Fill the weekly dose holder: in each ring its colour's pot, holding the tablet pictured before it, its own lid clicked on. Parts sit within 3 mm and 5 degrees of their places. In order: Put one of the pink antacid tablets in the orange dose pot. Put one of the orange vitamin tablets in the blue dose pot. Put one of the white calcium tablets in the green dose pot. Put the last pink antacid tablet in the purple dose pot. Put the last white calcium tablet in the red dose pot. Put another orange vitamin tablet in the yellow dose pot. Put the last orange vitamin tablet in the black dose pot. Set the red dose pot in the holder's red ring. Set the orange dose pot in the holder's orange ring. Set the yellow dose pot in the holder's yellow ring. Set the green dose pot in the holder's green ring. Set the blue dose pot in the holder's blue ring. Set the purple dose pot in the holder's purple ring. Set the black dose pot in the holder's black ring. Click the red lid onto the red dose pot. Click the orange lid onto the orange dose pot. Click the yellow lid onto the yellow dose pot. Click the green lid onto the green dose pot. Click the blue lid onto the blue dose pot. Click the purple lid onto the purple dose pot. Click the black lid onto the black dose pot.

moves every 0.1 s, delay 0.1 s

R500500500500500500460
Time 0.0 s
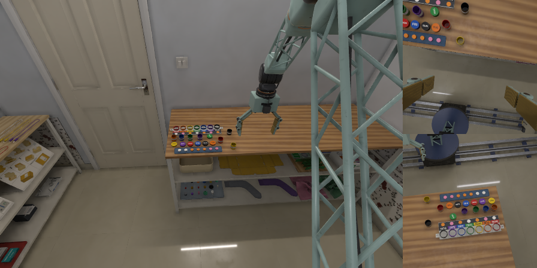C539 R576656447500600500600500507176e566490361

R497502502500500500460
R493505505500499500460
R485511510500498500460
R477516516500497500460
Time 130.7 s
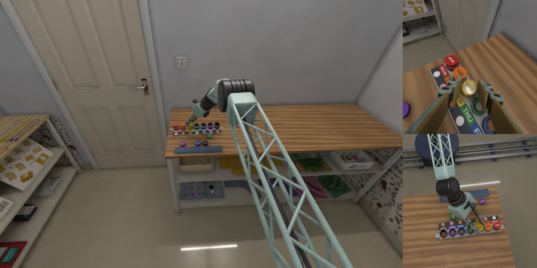C539 R478700537453582534559500581042e531578404

hold
hold
R500505500
R500508500
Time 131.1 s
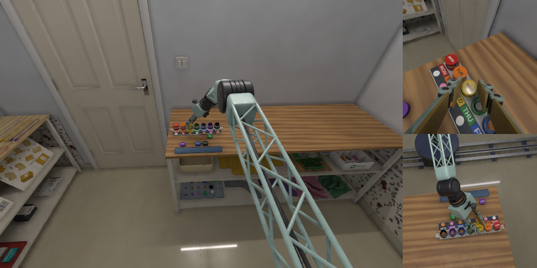C539 R478700538454582534559500581042e531578404

R500511500
R500514500
R500515500
hold
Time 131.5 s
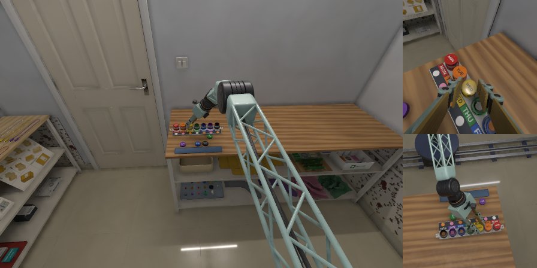C539 R478702538453582534559500581043e532579405

R499505500
R499496500
R499492500
R500490500
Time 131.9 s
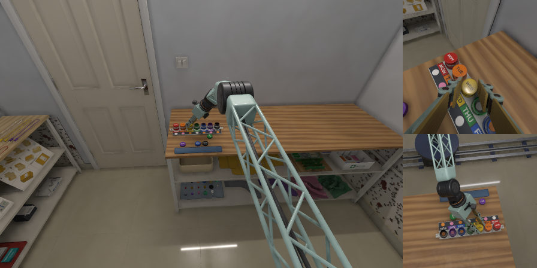C539 R478701537454582534559500581042e531578404

R500494500
hold
hold
R501500500
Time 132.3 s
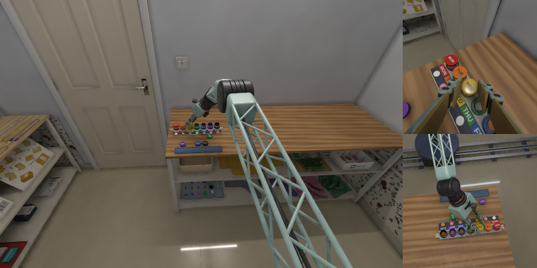C539 R478699537454582534559500581042e531578404

hold
hold
hold
R500501500500499500500
R500502500500498500500
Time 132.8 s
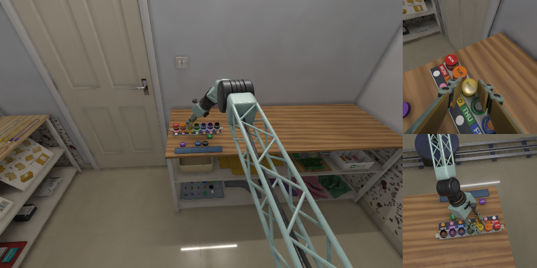C539 R479699537454582534559500581042e532577404

R500503500500497500500
R499503501500495501500
R499503501500495501500
R500505501500495501500
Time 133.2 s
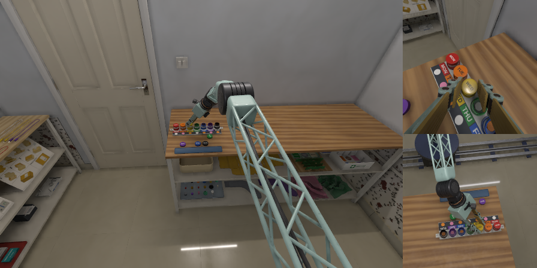C539 R478701538452582531554500584042e533583405

R500504500501496501500
R500503500501496500500
R500502500500497500500
R500502501500498500510
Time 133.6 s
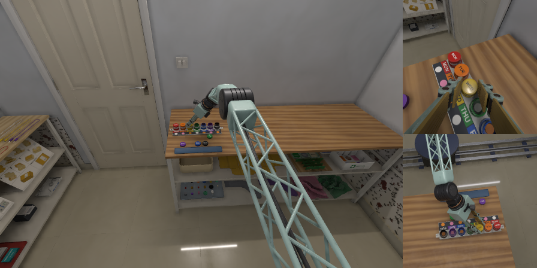C539 R478702538450582528548500588042e534588406

R500501501500499500508
hold
hold
hold
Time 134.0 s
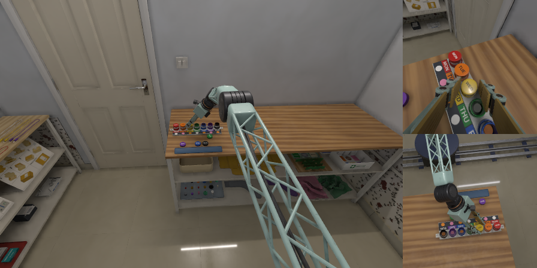C539 R478703538450582527547500588050e534589406

R500495500
R502489498
R510481493
R518479489500501500500
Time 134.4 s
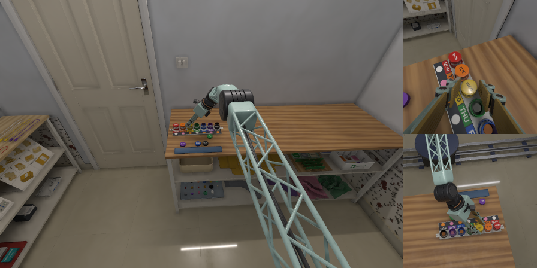C539 R479700537450582527547500588050e534587406

R521484487500506500500
R522493486499512500500
R523500483499516500500
R527501482499517499500
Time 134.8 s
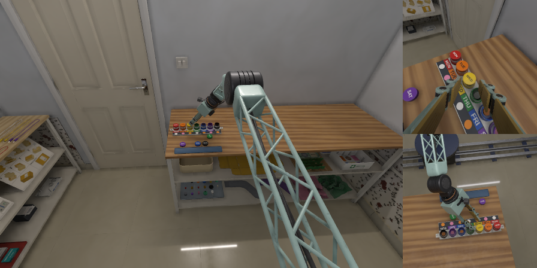C539 R489694531452581535559500581050e538561401

R531503479498517499500
R534506477498517499500
R532507478498517498500
R527507481498516498500
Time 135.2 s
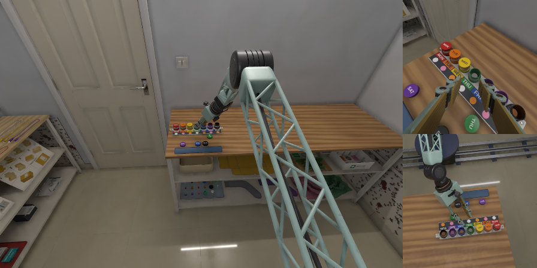C539 R503696522463581546578501563050e541546397

R522507484498514499500
R520508486499512499500
R519511486499507498500
R517515487
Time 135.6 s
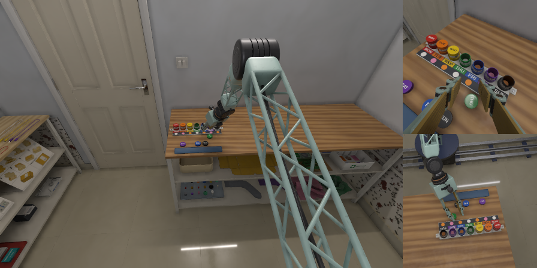C539 R513699516473581552589501546050e542541395

R511514492
R504510496499500500500
hold
hold
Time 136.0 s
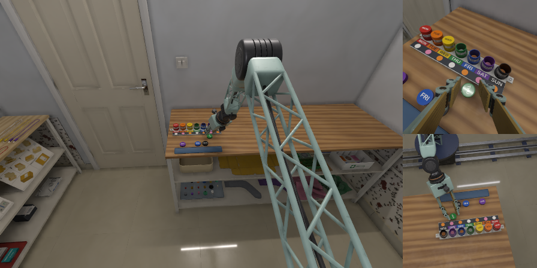C539 R517704513474582551589500545050e543543396

hold
hold
R500505500
R500509500
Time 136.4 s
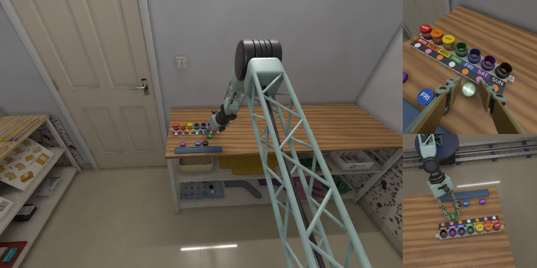C539 R517704513474582551589500545050e543543396

R499512501
R499510501
R500507500
R500505500
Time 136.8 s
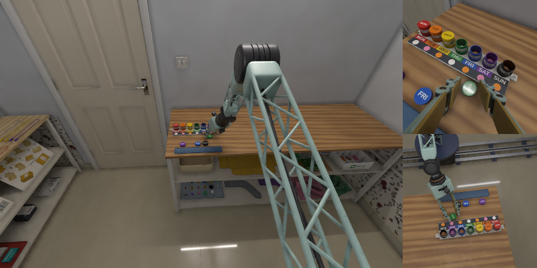C539 R516709513474582551589500545050e543547397

hold
R500501500
hold
R500500500500500500482
hold
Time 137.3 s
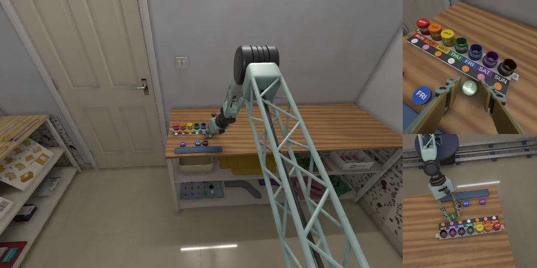C539 R516710513474582551589500545050e543547397

hold
hold
hold
hold
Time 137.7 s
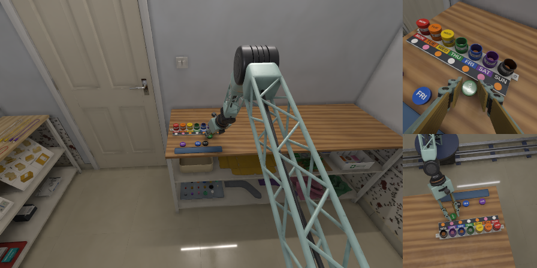C539 R516709513474582551589500545042e543547397

R500498500
R500493500
R498484501
R495473505
R490471510500498500500
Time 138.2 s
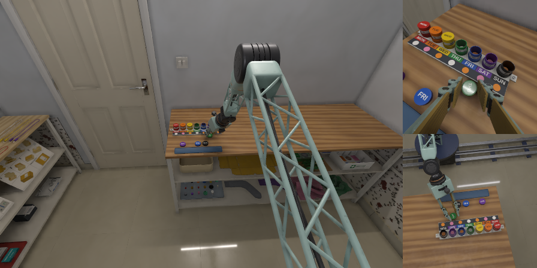C539 R516705514474582551589501545042e543543395

R485477514500493500500
R481486519500489500500
R479491524500486500500
R476494526501483501500
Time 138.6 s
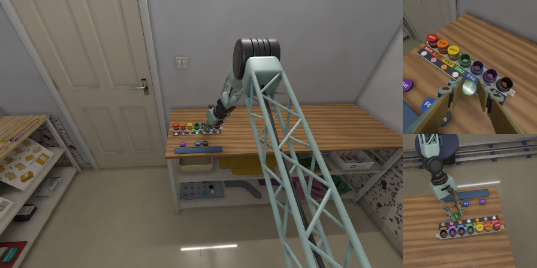C539 R509695520469583547583500555042e541545396

R473498529501482502500
R475499527502483502500
R480500521502485502500
R483500517503488503500
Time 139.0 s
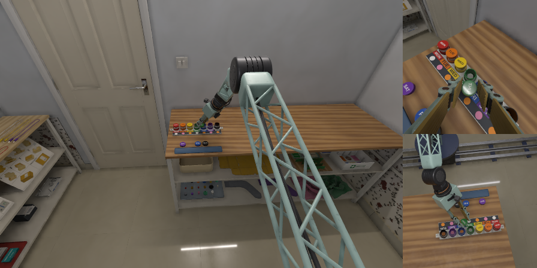C539 R498694531459584536567500575042e541562402

R485502516502493502500
R487504514502497502500
R491504510
R495503505
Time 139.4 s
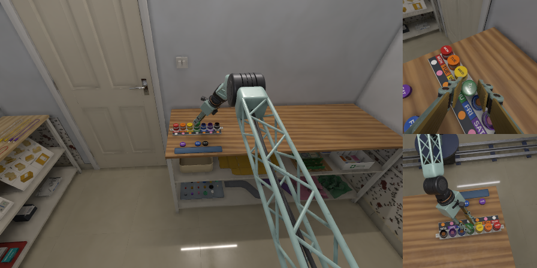C539 R492695537454583533559501581042e540574404

R498501502
hold
R500500500
hold
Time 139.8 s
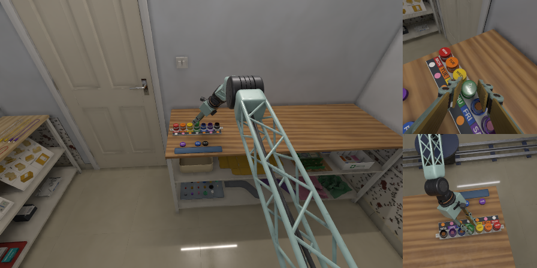C539 R492696538454582534559500580042e539574404

hold
R502501498503499505500
R504502496507499510500
R506502496508500511500
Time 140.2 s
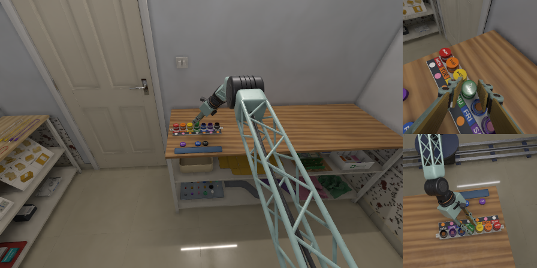C539 R492696538450579536559500581042e542571404

R504504498
R500506500
R498504502499500499500
R497501502498500497500
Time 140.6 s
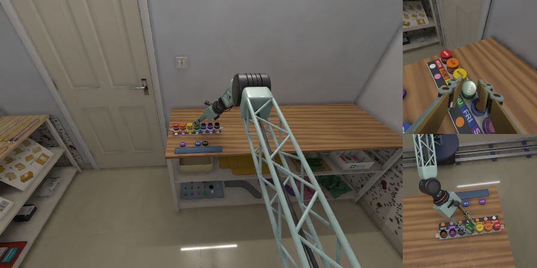C539 R493698537444573540559500581042e545572404

R497500502497500496500
R497501501496501495500
R498501501497501494500
R498502501497500494500
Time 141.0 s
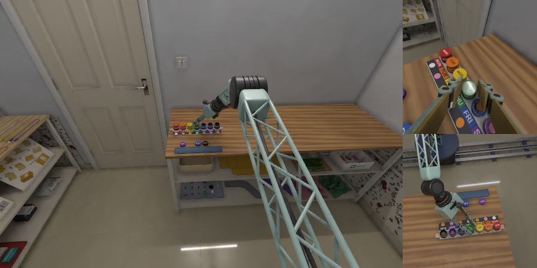C539 R492698538448577537559501581042e542574405

R499503501497500495500
R500505501498500497500
R501507500
R500509500
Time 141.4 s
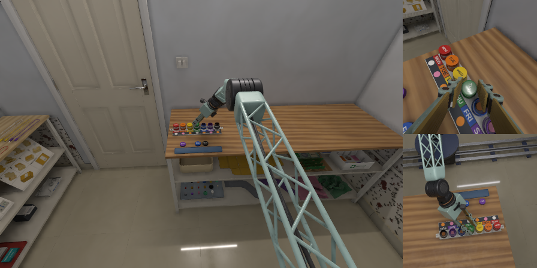C539 R492700538454582534559500581042e539577405

R500511499
R500513500
R500514500
R500512499
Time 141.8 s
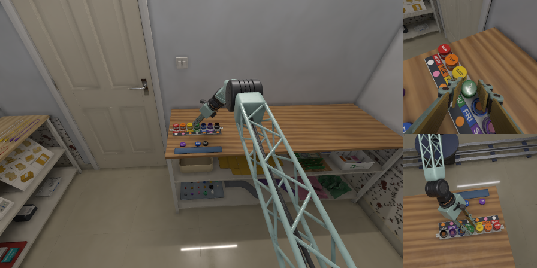C539 R491700539453581534559500581042e539578405

R500506499
R500501499
R500497500
R500495500
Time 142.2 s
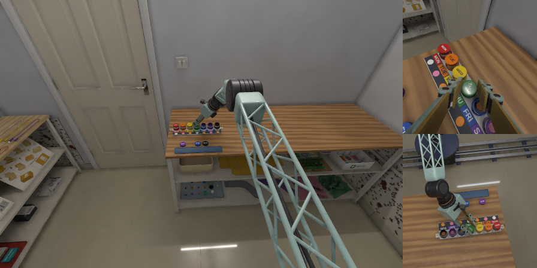C539 R492700538453582534559500581042e539577405

hold
hold
hold
R500502500
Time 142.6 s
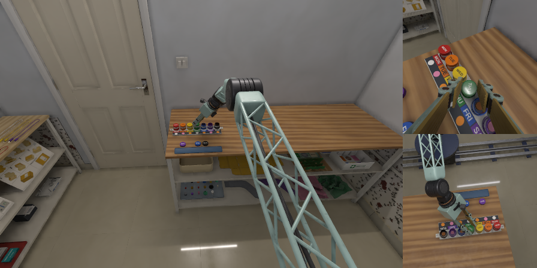C539 R492699538454582534559500581042e539576405

R500504501500500500510
R500504501500500500508
hold
hold
